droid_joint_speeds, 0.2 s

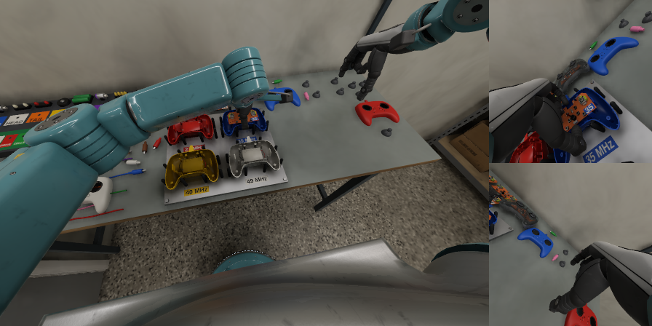R joints 95 77 -64 118 72 -77 41, 531 -360 140, 0 0 -100, 100 0 0, 56, tips 15 -1 124, 15 95 126, 6 44 74. L joints 91 -1 -78 88 37 -97 80, 561 -76 42, 1 1 -100, -100 0 -1, 31, tips 16 -14 107, 16 -77 108, 6 -43 73. Torso joints 165. Base. Camera 199 -13 400, 50 -10 -86, -19 -98 0

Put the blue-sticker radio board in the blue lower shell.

[0.00, 0.00, 0.00, 0.00, 0.00, 0.00, 0.00, 0.42, 0.000, 0.000, 0.000, 0.000, 0.000, 0.000, 0.000, 0.000, 0.000, 0.07, -0.03, 0.22, -0.03, 0.28, -0.16, -0.11, 0.69, 0.003, -0.016, -0.001, 0.000, 0.000, 0.000, 0.000, 0.000, 0.000, 0.000, 0.000, 0.000, 0.00]
